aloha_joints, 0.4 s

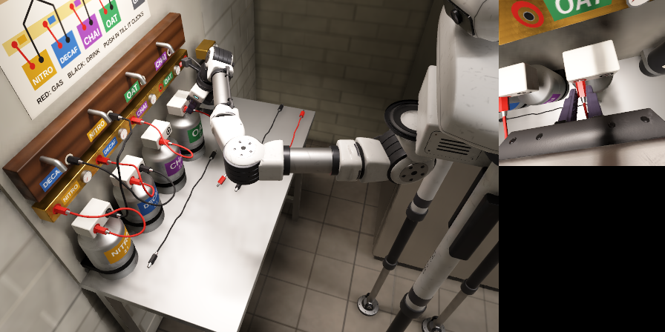R joints -25 89 82 90 -61 -85 -64, 878 -186 237, 52 1 -85, 0 -100 -1, 17. Torso joints 647. Base. Camera 357 671 987, 25 -64 -73, -95 -32 -4
[-0.436, 1.559, 1.434, 1.575, -1.062, -1.480, -1.119, 0.15, 0.647, 0.000, 0.000, 0.000]

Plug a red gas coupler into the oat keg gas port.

[-0.437, 1.557, 1.446, 1.569, -1.045, -1.458, -1.121, 0.00, 0.651, 0.000, 0.000, 0.000]
